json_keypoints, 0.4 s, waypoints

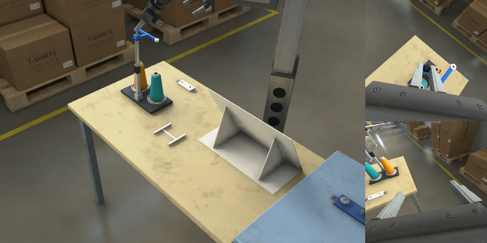R 462 -277 251, 69 58 -42, 67 -73 10, 110. L 522 304 394, 59 6 -80, 2 -100 -6, 17. Camera -158 1782 1211, 23 -73 -64, -95 -31 1
{"right": {"points": [378.2, -347.0, 302.1, 417.7, -229.7, 244.6, 505.4, -324.7, 258.1]}, "left": {"points": [450.7, 296.5, 490.7, 522.3, 285.4, 393.4, 521.6, 321.9, 395.6]}}

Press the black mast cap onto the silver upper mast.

{"right": {"points": [378.1, -347.0, 302.2, 417.5, -229.7, 244.6, 505.3, -324.6, 258.1]}, "left": {"points": [451.7, 296.6, 479.4, 523.9, 293.8, 383.0, 523.5, 313.8, 384.3]}}
